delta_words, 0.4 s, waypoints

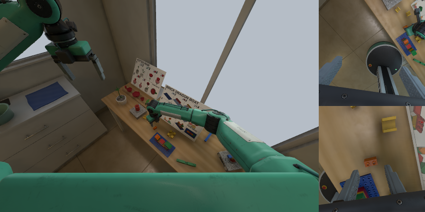R -36 745 438, 1 100 -1, 78 0 63, 48. L -286 249 357, 0 100 0, 100 0 0, 110. Base. Camera 826, 0 77 64, 100 0 0

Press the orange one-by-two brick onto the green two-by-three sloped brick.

R left 1 down 16 away 3 tipaway 0 L right 1 B500500500
